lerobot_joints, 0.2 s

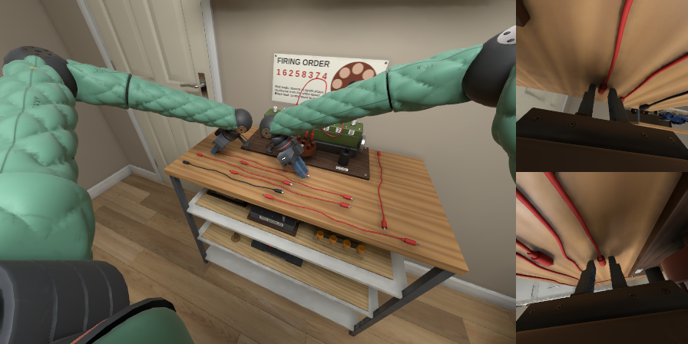R joints 110 -2 -121 90 106 -101 -9, 703 103 858, 1 -65 -76, 100 1 0, 24. L joints 118 58 -132 113 70 -100 -37, 701 499 858, 0 65 -76, -100 0 0, 24. Torso joints 535. Base. Camera 141 41 1305, 70 32 -64, 41 -91 0
{"right_j1.pos": 110.2, "right_j2.pos": -1.6, "right_j3.pos": -120.5, "right_j4.pos": 90.3, "right_j5.pos": 105.8, "right_j6.pos": -100.9, "right_j7.pos": -8.8, "right_grip.pos": 22, "left_j1.pos": 117.6, "left_j2.pos": 57.6, "left_j3.pos": -132.0, "left_j4.pos": 113.3, "left_j5.pos": 70.4, "left_j6.pos": -99.9, "left_j7.pos": -37.5, "left_grip.pos": 21, "t1.pos": 535.1, "forward.pos": 0.0, "left.pos": 0.0, "turn_left.pos": 0.0}

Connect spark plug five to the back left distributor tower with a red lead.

{"right_j1.pos": 110.2, "right_j2.pos": -1.6, "right_j3.pos": -120.6, "right_j4.pos": 90.3, "right_j5.pos": 105.8, "right_j6.pos": -100.9, "right_j7.pos": -8.9, "right_grip.pos": 0, "left_j1.pos": 117.6, "left_j2.pos": 57.6, "left_j3.pos": -132.0, "left_j4.pos": 113.3, "left_j5.pos": 70.4, "left_j6.pos": -99.9, "left_j7.pos": -37.6, "left_grip.pos": 0, "t1.pos": 535.0, "forward.pos": 0.0, "left.pos": 0.0, "turn_left.pos": 0.0}
